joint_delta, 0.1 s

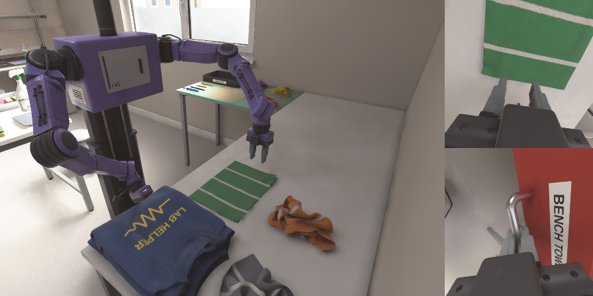R joints 57 27 44 102 -161 -80 63, 330 -129 662, 58 2 -81, 81 3 58, 12. L joints 90 30 62 66 -56 -77 -33, 606 222 871, -1 0 -100, -100 -3 1, 41. Torso joints 818. Base. Camera 1009 -548 1416, -52 69 -50, 79 61 0

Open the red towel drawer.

R498501493512503489509494 L502503499507497502503500 B500500500
